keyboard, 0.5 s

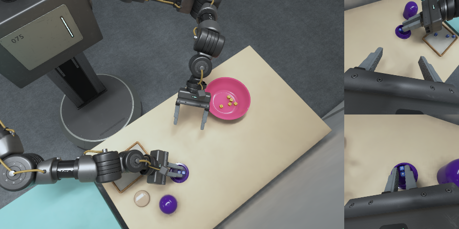R 28 918 106, 75 65 -7, -9 0 -100, 16. L 66 849 268, -15 63 -76, -98 0 19, 86. Base. Camera 957, 0 94 34, 100 -1 0

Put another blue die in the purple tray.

R> a98 r19 w9 e10 z18
